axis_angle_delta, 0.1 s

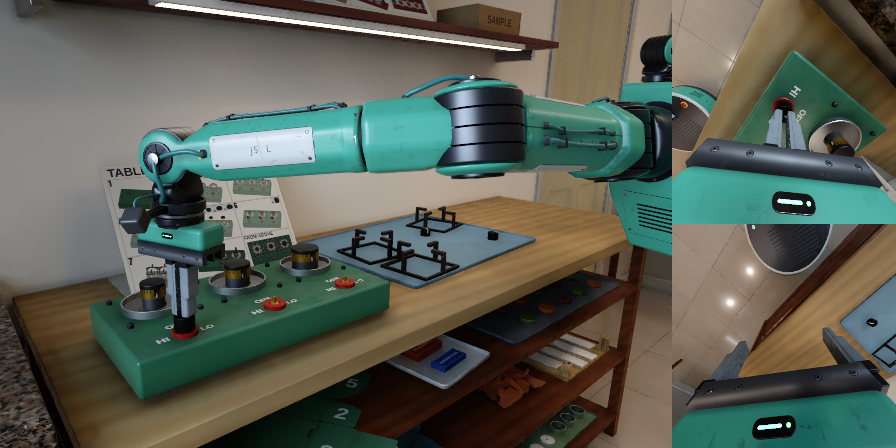R 341 -202 293, 0 0 -100, 28 96 0, 110. L 136 935 105, 1 3 -100, 72 70 2, 7. Base. Camera -522 961 381, 91 -35 -24, -36 -93 0

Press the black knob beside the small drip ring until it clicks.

right position: 0.1 0.5 0.2; rotation: -1.00 -0.09 0.02 0.2
left position: 0.1 0.0 -0.3; rotation: -0.90 0.35 -0.25 1.5; gripper: 0.8
base: 0.0 0.0 0.0
